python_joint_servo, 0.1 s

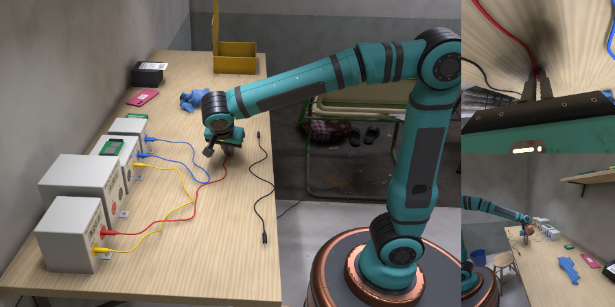R joints -11 0 112 -30 77 112, 616 1 16, -2 -50 -87, 100 -4 0, 9. Camera 352 983 675, 21 -81 -55, -96 -26 1
arm.servo_j([-0.196, -0.004, 1.958, -0.517, 1.350, 1.961])
arm.gripper.move(0.009)

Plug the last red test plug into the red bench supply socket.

arm.servo_j([-0.199, -0.015, 1.954, -0.522, 1.348, 1.927])
arm.gripper.move(0.000)
